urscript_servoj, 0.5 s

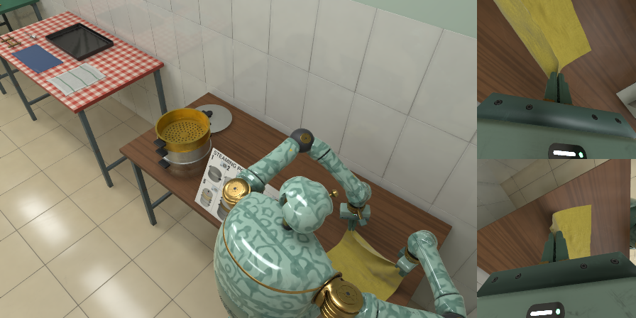R joints 87 52 -86 108 116 -106 -1, 468 -252 164, 0 0 -100, -100 -1 0, 2. L joints 117 7 -125 93 129 -61 133, 466 -1 164, 0 -11 -99, -69 72 -8, 2. Torso joints 310. Base. Camera -405 -419 1462, 41 56 -72, 80 -59 -1
servoj([1.5141, 0.9158, -1.4953, 1.8832, 2.0198, -1.8560, -0.0226]) # right
rq_move(251) # right
servoj([2.0431, 0.1213, -2.1794, 1.6247, 2.2513, -1.0680, 2.3277]) # left
rq_move(251) # left
set_torso([0.310])
set_base([0.000, 0.000, 0.0000])

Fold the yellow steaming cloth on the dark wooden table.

servoj([1.3701, 0.7410, -1.4317, 1.5216, 1.7368, -1.6546, -0.2830]) # right
rq_move(255) # right
servoj([1.8248, 0.0405, -2.1898, 1.2376, 2.1354, -1.0380, 2.1420]) # left
rq_move(246) # left
